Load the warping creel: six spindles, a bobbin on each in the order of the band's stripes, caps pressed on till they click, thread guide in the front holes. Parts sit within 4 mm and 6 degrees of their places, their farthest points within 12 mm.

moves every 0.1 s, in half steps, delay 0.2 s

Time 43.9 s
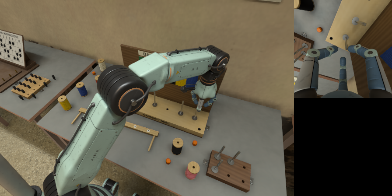C547 R558641366502600500542499591034t500475646i522512646m478513646e483570322

R547498401500514502500
R551508402500516502500
R551514402500518500500
R551514402500518500500
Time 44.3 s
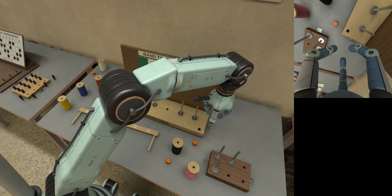C547 R566640347501600501550499586035t500475647i522513646m478513647e486568314

R553512403498518502500
R553510409498516502500
R546508424500512500500
R534504442500508500500
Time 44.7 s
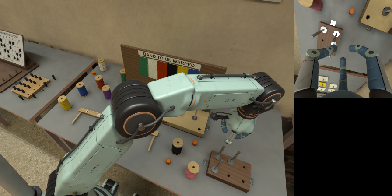C547 R579643324500600500562500578035t500475647i522513646m478513647e494572307

R519500469
R506500491
hold
hold
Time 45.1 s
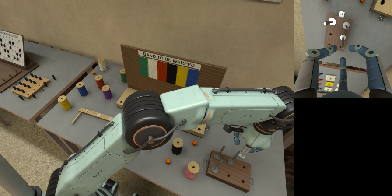C547 R582643318500600501564500577035t500475647i522513646m478513647e498574304

R498522502t500506500i496498501m505497500
R496544501498500500500t500512500i490495501m511494500
R498552502t500513500i490494500m511494500
R500548500t500506499i494496499m506497499
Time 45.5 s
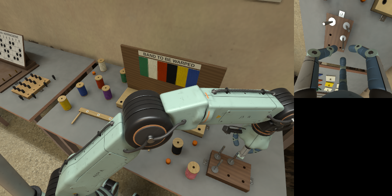C547 R582648319500600500564500577027t500480647i519511647m481511647e498574305

R500536500t500505498i493496497m506496497
R498524500t500503500i496498500m504498500
R500510500t500504499i495498498m505497498
Rt500507497i492495495m509495495
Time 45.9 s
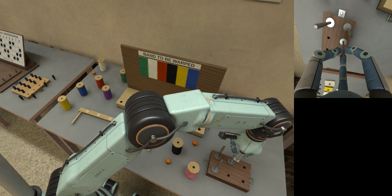C547 R582656319500600499564500577008t500488646i510506646m490506646e499575305

Rt500510494i487493491m513492491
Rt500509495i489493493m512493493
hold
hold
